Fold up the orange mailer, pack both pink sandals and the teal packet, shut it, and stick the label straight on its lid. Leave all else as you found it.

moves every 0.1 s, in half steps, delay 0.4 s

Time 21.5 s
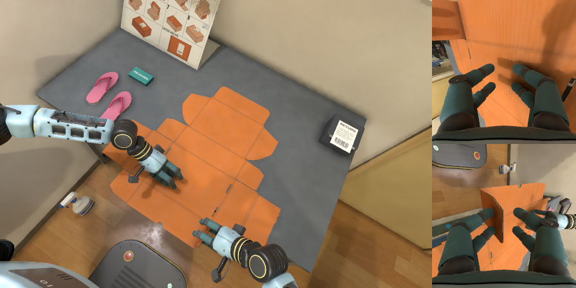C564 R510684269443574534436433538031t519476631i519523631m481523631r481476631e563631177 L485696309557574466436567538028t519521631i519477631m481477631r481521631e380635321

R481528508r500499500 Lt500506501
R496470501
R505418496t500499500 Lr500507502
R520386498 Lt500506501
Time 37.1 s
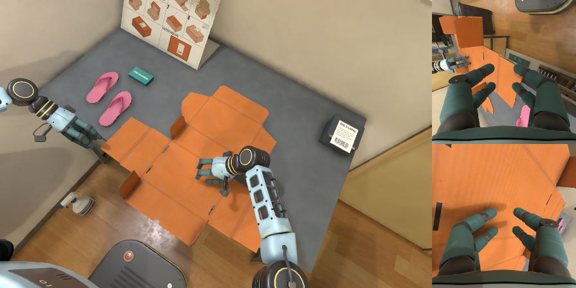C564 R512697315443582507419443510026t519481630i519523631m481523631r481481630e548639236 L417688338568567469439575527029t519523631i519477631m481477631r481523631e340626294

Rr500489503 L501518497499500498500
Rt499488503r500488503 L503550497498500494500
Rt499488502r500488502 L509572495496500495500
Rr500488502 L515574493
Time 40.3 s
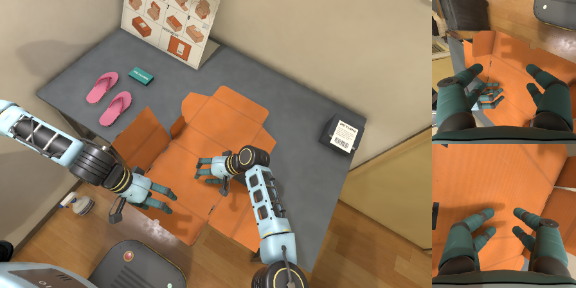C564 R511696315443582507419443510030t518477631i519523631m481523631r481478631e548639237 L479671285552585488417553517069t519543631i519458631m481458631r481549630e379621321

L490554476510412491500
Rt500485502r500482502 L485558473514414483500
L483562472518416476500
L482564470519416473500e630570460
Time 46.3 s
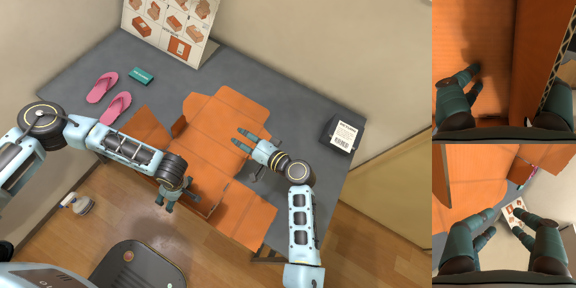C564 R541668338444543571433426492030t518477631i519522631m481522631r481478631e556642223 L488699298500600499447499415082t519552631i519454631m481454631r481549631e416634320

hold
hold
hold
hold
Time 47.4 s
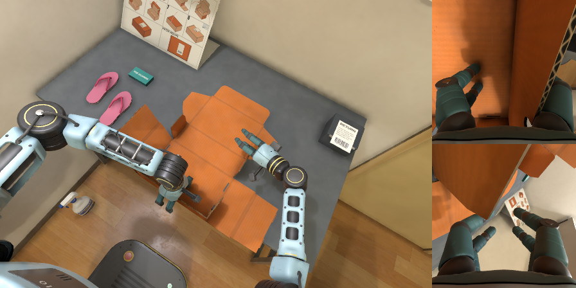C564 R544679342447536577434426489030t518477631i519523631m481523631r481477631e550650228 L488699298500600499447499415082t519552631i519454631m481453631r481549631e416633320

R497558490492500502500
R492548481
R487508477
R479462467493500504500
R472434458490500507500e547468442
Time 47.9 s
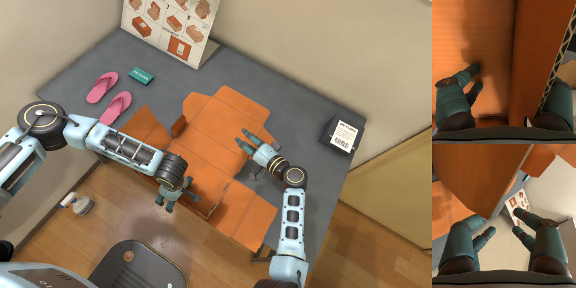C564 R545680342447536577434426489030t518477631i519523631m481523631r481477631e550650228 L488699298500600499447499415082t519552631i519454631m481453631r481549631e416633320

R462424445483500512500
R454430433478500515500
R446446418469500520500
R441466411464500526500t501502499
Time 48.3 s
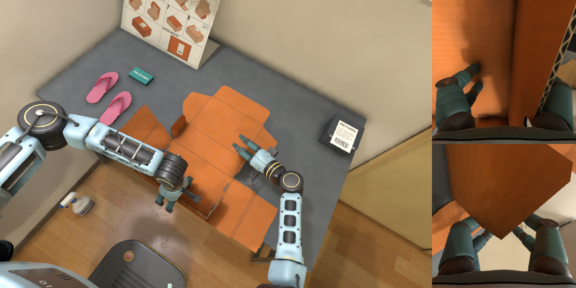C564 R543683339447538576435425492031t518476631i519523631m481523631r481477631e551652225 L488699298500600499447499415082t519552631i519454631m481453631r481549631e416633320

R441488409460500527500
R441508411462498526500e518478444
R446520418467498523500
R452526427472498519500
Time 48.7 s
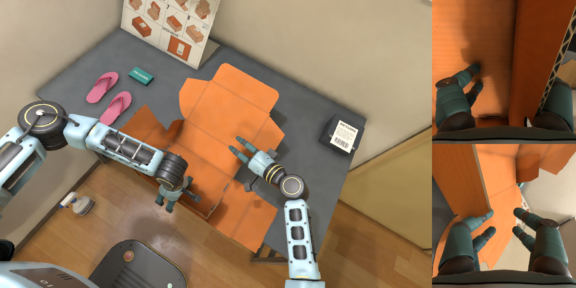C564 R537672329444542572440420500031t518476631i519523631m481523631r481477631e559645214 L488699298500600499447499415081t519552631i519454631m481454631r481549631e416634320

R460524439470492520500t500498501
R468522449467486521500
R475518460463486524500
R477516467462490526500r500497501
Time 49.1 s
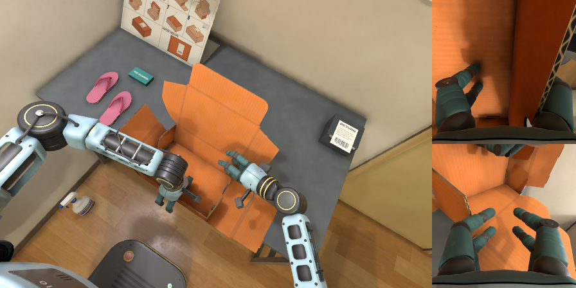C564 R527671315438548563451414517028t519479630i519523631m481523631r481477631e562641204 L488699298500600499447499415082t519552631i519454631m481453631r481549631e416634320

R481516472465494523500r500496501
R485516478469498522500r500495501
R489514485r500494501
R494510494488500508500
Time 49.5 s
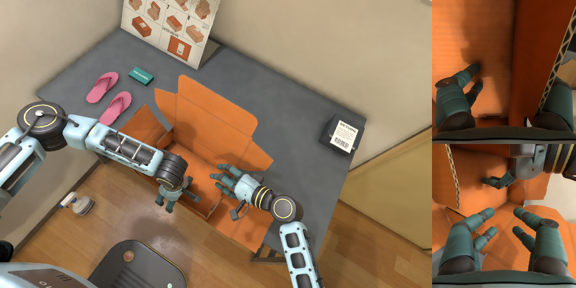C564 R522674305430551551459414530030t519477631i519523631m481523631r481480630e563640201 L488699298500600499447499415082t519552631i519454631m481453631r481549631e416634320

Rr500493502
Rr500492502
hold
Rr500492501
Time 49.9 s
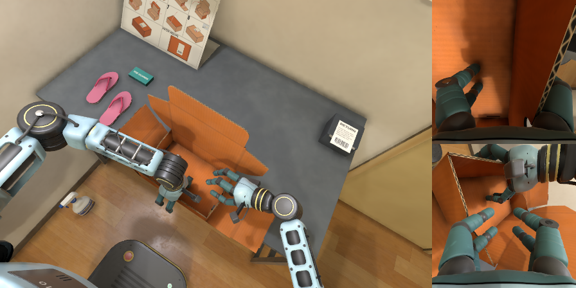C564 R519676301424550541468416543030t519477631i519523631m481523631r481480630e563641203 L488699298500600499447499415082t519552631i519454631m481453631r481549631e416634320

R501504504506500498500
R504500507515500493500r500492501e502494493
R504500507523500487500t499499500r500492501
R503504503532500482500r500492501
R494508502530500482500t500499500
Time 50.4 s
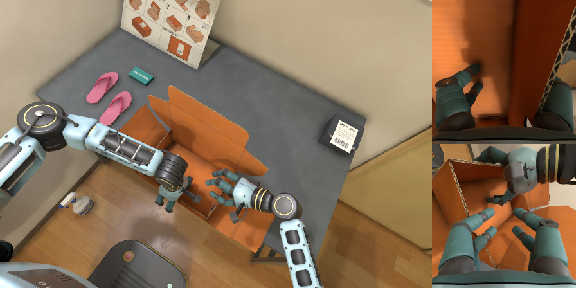C564 R518676300423551540469417545030t519478631i519523631m481523631r481479631e563641203 L488699298500600499447499415082t519552631i519454631m481453631r481549631e416634320

R487512506525500486500
R481512512516498491500t501499500 L498498501
R478514515 L497466499t500498500i500497500m500497500r500501500
R479514515t500496501 L494422500497508503500i500496500m500497500
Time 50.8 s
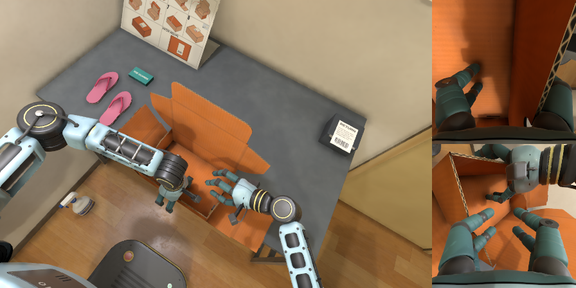C564 R519676301427551545463415537030t518477631i519523631m481523631r481478631e563640201 L488699298500600499447499415082t519552631i519453631m481453631r481549631e416633320

R486512509503500501500r500491502 L487378498500522500500i500497500
Rt500495501r500489502 L477366501503536497500t500489500i500512500m500513500r500489500
R496510501t500495501r500489502 L469376501503548497500t500488500i500512500m500513500
Rt500494501r500489502 L454406506503560495500t500488500i500512500m500512500r500489500
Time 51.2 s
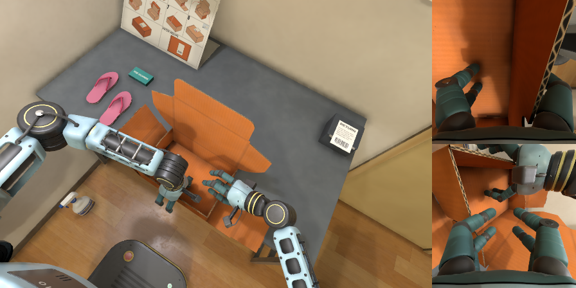C564 R516676302430551550457414527027t519480630i519523631m481523631r481479631e563640199 L488699298499600499447498415083t519552631i519452631m481452631r481550631e416633320

L433438508504578492500t500495500i500505500m500505500r500496500e428474512
Rt500494501r500489501 L416466511503590491500t500497500i500504500m500503500r500496500e401486512
Rt500494501r500489501 L404484513503598491500t500497500i500505500m500505500r500495500
L400490514503600489500t500490499i500515498m500515498r500485498
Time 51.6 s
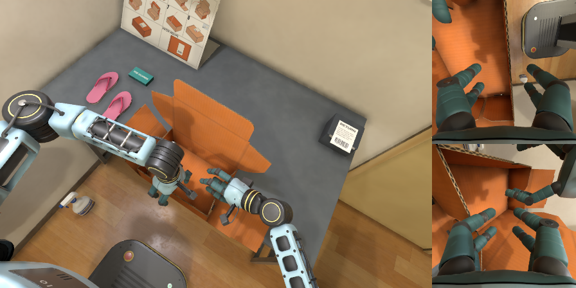C564 R515676303431551550456414527028t519479631i519523631m481523631r481479631e563640200 L485679299500600499434500425068t519542631i519458631m481459631r481543632e412625321

Rt500494501r500489501 L400494514502600487500t500496499i500505499m500505499r500495499
L394498522502598480500t500502500i500497500m500496500r500502500
L384504532500592473500
Rt501494500 L372514546492580461500
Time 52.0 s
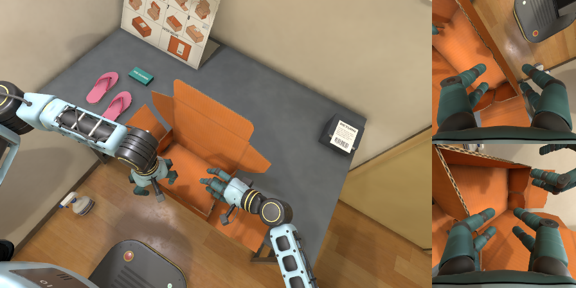C564 R515676303431551550456414527029t518478631i519523631m481523631r481478631e563640200 L474671300506600500408506461055t519536631i519464631m481464631r481537632e398622323

L364524561482562447500
L360532575474546435500
L360536583470536430500
L395534593471522427500
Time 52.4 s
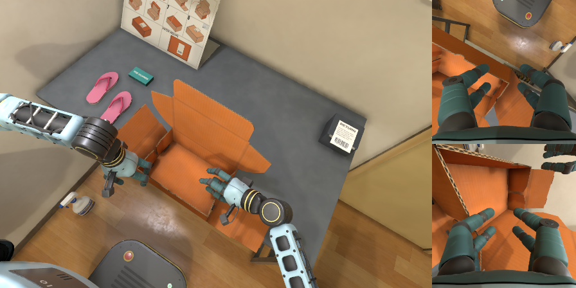C564 R515676303431552550456414527030t518477631i519523631m481523631r481477631e563640200 L457670304516599496402517514050t519534631i519467631m481467631r481534631e374625320

L453530606472504429500
Rt500495501 L498522597479492444500
Rr500491500 L516514566487490466500
L511506530495494485500
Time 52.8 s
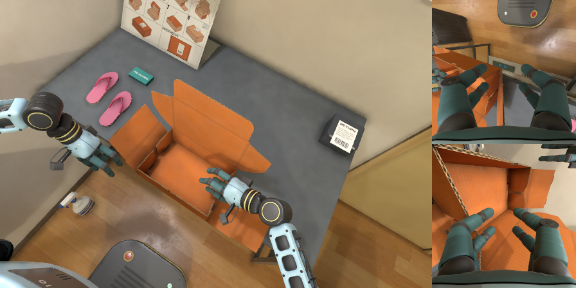C564 R515676303431552550456414527031t519477631i519523631m481523631r481476631e563641200 L436674313543587474422550538054t519535631i519465631m481465631r481535631e343625298

hold
Rr500490501
hold
L511496496501502502500
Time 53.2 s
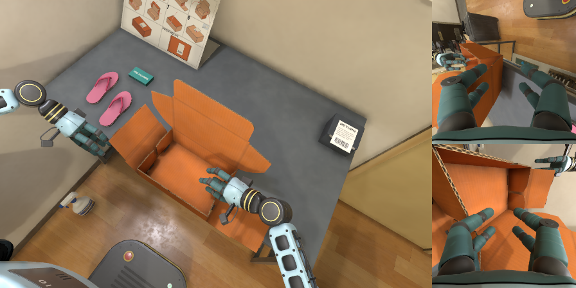C564 R515676303431552550456415527031t519476631i519523631m481523631r481477631e563640200 L431678329568563463444578529054t519535631i519465631m481464631r481535631e341626296

R500512500496500508500t500496501 L551478489504516507500
R500512500493500511500 L600460480509530514500e562510571
R502512499491500511500r500491502 L645456476510528518500
Rt500496500 L667464478510516518500
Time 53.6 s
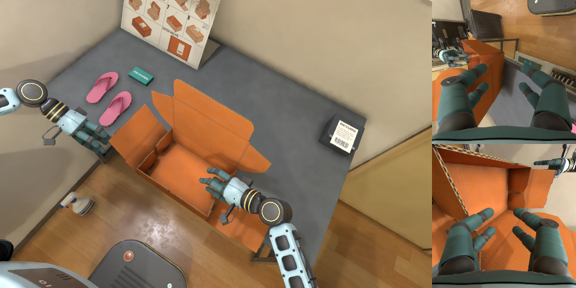C564 R515676303431552550456415527031t519476631i519523631m481523631r481477630e563640200 L431678330570561464446579528054t519535631i519465631m481464631r481535631e341626296

L655486486509500514500
L631504497507490510500
L602522504509490508500
L581534506510492512500
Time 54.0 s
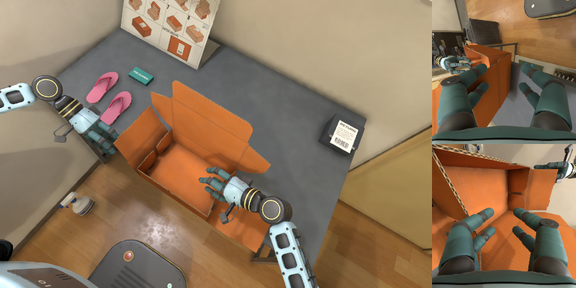C564 R514676303429552548458414530031t519477631i519523631m481523631r481476631e563641201 L443674328562566458445575537054t519535631i519465631m481464631r481535631e349628305

L559542501515496521500m500498501
L539548496520498531500t500495500i500505500m500505501r500495500
Rr500490501 L521554494524498537500m500505500
L511558495526498538500t500499500r500499500e553486517
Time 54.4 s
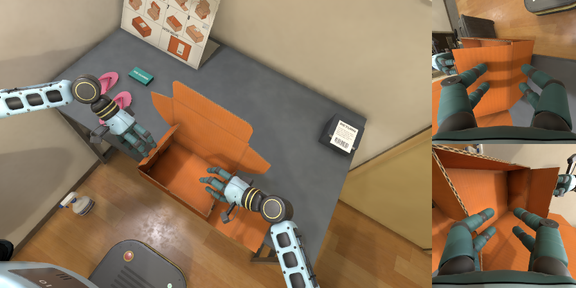C564 R515676303429552548459415531030t518477631i519523631m481523631r481477631e563641201 L465673327557573461439569540054t519535631i519465631m481466631r481535631e365629316

L506562494526500536500t500501500i500505500m500505500r500501500e553484515
L505560496523500535500t500494499i500508499m500508499r500491499
Rr500491501 L501556497520500531500t500493499m500507499r500490498
L500550500519500528500m500505499
